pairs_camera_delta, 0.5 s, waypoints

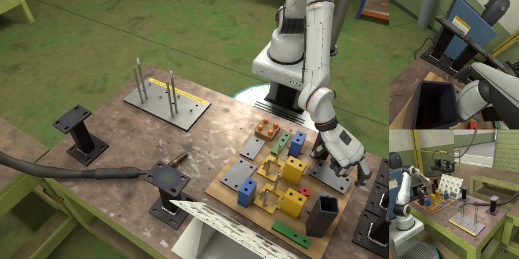R 488 128 1059, 5 65 76, 75 47 -46, 136, tips 21 -16 175, 33 148 177, 9 149 178, -14 57 94, -30 56 85. Base. Camera 981, -5 -65 -76

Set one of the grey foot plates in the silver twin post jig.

position x=+3 y=+26 z=+29 rotation rx=-0.4 ry=-0.2 rz=+0.2 thumb thumb_x=+0 thumb_y=+0 thumb_z=+0 index index_x=+0 index_y=+0 index_z=+0 middle middle_x=-1 middle_y=+0 middle_z=+0 ring ring_x=+0 ring_y=+0 ring_z=+0 little little_x=+0 little_y=+0 little_z=+0 | base forward=+0 left=+0 turn_left=+0.0
